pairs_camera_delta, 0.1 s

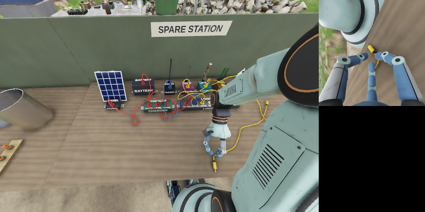R 265 222 499, -2 99 15, 2 -15 99, 21, tips 0 -19 147, 16 9 147, -16 9 146. Base. Head -3 54. Camera 581, 0 -58 -81

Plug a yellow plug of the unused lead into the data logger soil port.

position x=+0 y=+3 z=+1 rotation rx=+0.0 ry=+0.6 rz=+0.8 grip=-1 thumb thumb_x=+0 thumb_y=+1 thumb_z=+0 index index_x=+0 index_y=+0 index_z=+0 middle middle_x=+0 middle_y=+0 middle_z=+0 | head pan=-0.1 tilt=-0.1
